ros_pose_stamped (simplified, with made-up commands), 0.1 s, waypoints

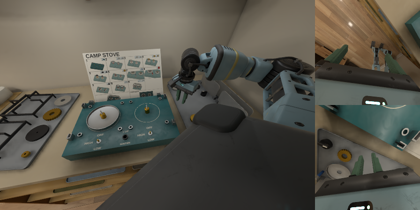R 384 -409 96, 0 2 -100, 99 15 0, 24. L 370 329 243, 0 0 -100, 0 -100 0, 110. Base. Head -41 46. Camera 156 -52 474, 53 -45 -72, -65 -76 0
right_pose: {position: {x: 0.3839, y: -0.4094, z: 0.0957}, orientation: {x: -0.650, y: -0.760, z: -0.007, w: 0.006}}
right_gripper: {position: 0.0241}
left_pose: {position: {x: 0.3697, y: 0.3289, z: 0.2434}, orientation: {x: -1.000, y: 0.001, z: 0.000, w: 0.001}}
left_gripper: {position: 0.1100}
base: {forward: 0.0000, left: 0.0000, turn_left: 0.000}
head: {pan: -0.707, tilt: 0.801}

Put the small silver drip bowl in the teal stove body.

right_pose: {position: {x: 0.3384, y: -0.4627, z: 0.0757}, orientation: {x: -0.649, y: -0.761, z: -0.005, w: 0.004}}
left_pose: {position: {x: 0.3696, y: 0.3280, z: 0.2435}, orientation: {x: -1.000, y: 0.000, z: 0.000, w: 0.000}}
base: {forward: 0.0000, left: 0.0001, turn_left: 0.000}
head: {pan: -0.700, tilt: 0.800}
